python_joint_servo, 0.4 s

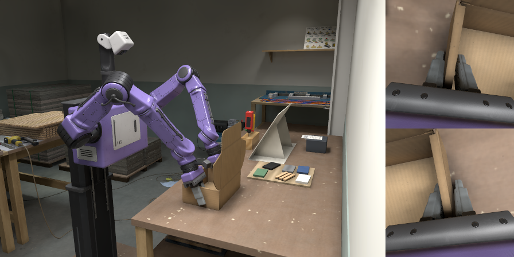R joints 133 5 31 108 87 37 81, 532 -90 28, 41 -2 -91, -5 -100 0, 21. L joints 134 12 25 109 89 30 70, 544 137 28, 40 -2 -92, -6 -100 0, 23. Torso joints 732. Base. Camera 972 -1110 574, -41 88 -23, 91 42 -1
right.servo_j([2.316, 0.094, 0.536, 1.881, 1.518, 0.651, 1.420])
right.gripper.move(0.021)
left.servo_j([2.341, 0.204, 0.433, 1.908, 1.559, 0.527, 1.216])
left.gripper.move(0.023)
torso.move(0.732)
base.move(0.000, 0.000, 0.000)

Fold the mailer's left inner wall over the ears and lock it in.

right.servo_j([2.304, 0.095, 0.533, 1.869, 1.521, 0.650, 1.409])
right.gripper.move(0.016)
left.servo_j([2.317, 0.187, 0.419, 1.896, 1.524, 0.499, 1.270])
